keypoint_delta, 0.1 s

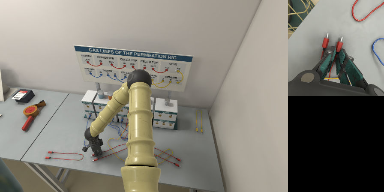R -298 1069 552, 0 100 0, -39 0 92, 13. Camera 1945, 2 68 73, 100 -3 0

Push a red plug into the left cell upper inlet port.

R508474506493500512507501489
